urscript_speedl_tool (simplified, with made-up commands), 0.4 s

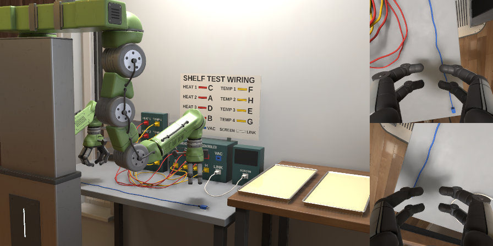R 48 471 1579, 4 100 0, 3 0 100, 27, tips 19 -21 130, 18 22 131, -18 21 130, -18 -21 131. L -406 468 1828, 0 100 1, -71 0 -70, 27, tips 18 21 130, 18 -22 130, -18 -21 131, -18 21 131. Base. Camera 1351, 0 14 99, 100 -1 0

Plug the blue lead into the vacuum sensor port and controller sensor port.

right: speedl(in_tool([0.045, -0.034, 0.062, 0.02, 0.05, 0.67]), a=5)
right: rq_move(200)
right: set_thumb([0.000, 0.000, 0.000])
right: set_index([0.000, 0.000, 0.000])
right: set_middle([0.000, 0.000, 0.000])
right: set_ring([0.000, 0.000, 0.000])
left: speedl(in_tool([-0.216, 0.101, 0.075, -0.01, 0.02, -0.41]), a=5)
left: rq_move(200)
left: set_thumb([0.000, 0.000, 0.000])
left: set_index([0.000, 0.000, 0.000])
left: set_middle([0.000, 0.000, 0.000])
left: set_ring([0.000, 0.000, 0.000])
set_base([0.000, 0.000, 0.000])
